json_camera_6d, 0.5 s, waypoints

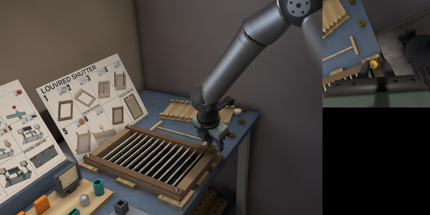R 178 124 1039, 26 67 70, 64 43 -64, 38. Base. Camera 1459, -8 -89 -45
{"arm": {"position": [0.178, 0.124, 1.039], "rotation": [0.724, -0.612, 0.319, 0.641, 0.425, -0.639], "gripper": 0.038}, "base": [0.000, 0.000, 0.000]}

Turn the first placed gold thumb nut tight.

{"arm": {"position": [0.191, 0.136, 1.027], "rotation": [0.723, -0.614, 0.318, 0.638, 0.416, -0.647], "gripper": 0.038}, "base": [0.000, 0.000, 0.000]}
